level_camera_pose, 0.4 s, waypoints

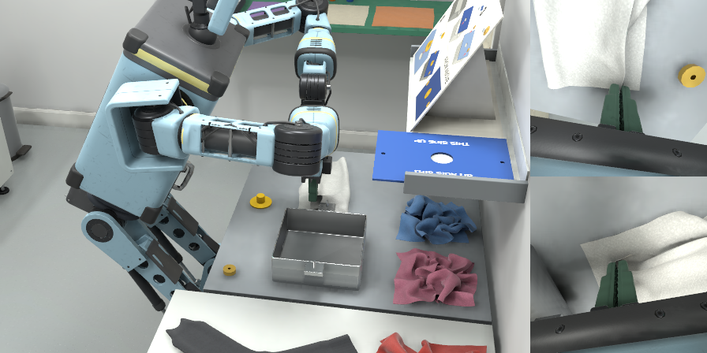R 98 1004 1492, 0 100 1, 18 -1 98, 2. L 108 1007 1707, 0 100 0, -99 0 13, 2. Base. Camera 1041, -1 53 85, 100 2 0
R524751623500600501518499598002 L527752677500600500401500513002 B500500500

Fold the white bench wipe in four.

R523747623500600500519500598004 L526749677500600500401500513000
